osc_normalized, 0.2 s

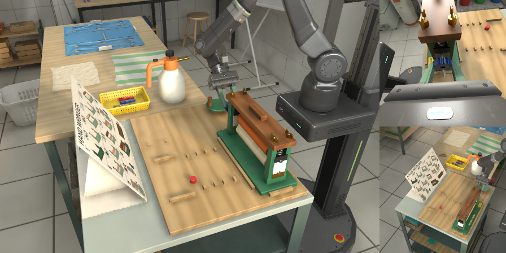R 429 -31 125, -2 76 -64, 100 3 0, 40. Base. Camera 873 911 741, -24 -79 -57, -95 30 -2

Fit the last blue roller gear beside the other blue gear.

[0.001, 0.034, 0.001, 0.000, 0.000, 0.000, 0.44, 0.000, 0.000, 0.000]
